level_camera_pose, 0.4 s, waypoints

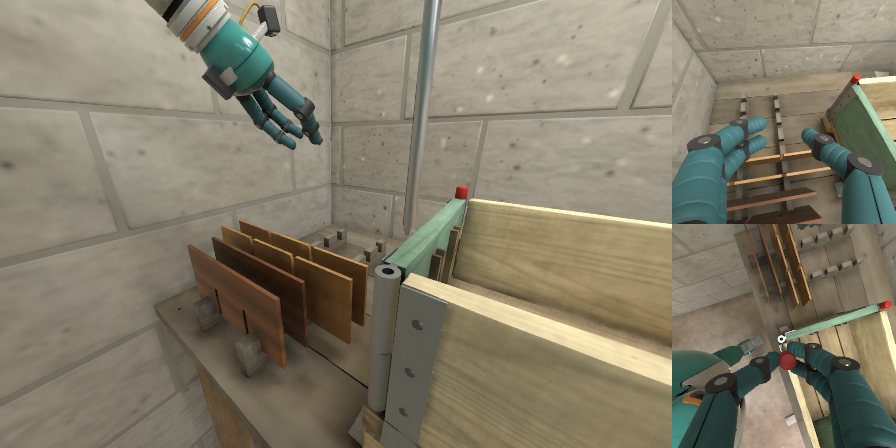R 44 -83 136, -12 97 23, 79 -5 61, 7, tips 0 -12 145, 12 11 147, -12 13 147. L -52 -5 371, 54 68 51, 68 1 -73, 38, tips 0 28 145, 12 -27 146, -12 -27 146. Base. Head 31 21. Camera 1076, 0 35 94, 100 0 0
R511479284488597523579495561007t500500500i500500500m500500500 L487499343554568551568501427038t500500500i500500500m500500500 B500500500 E500500

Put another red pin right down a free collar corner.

R510483284488597523579495561000t500515493i500488495m500488495 L487499343554568550568501427037
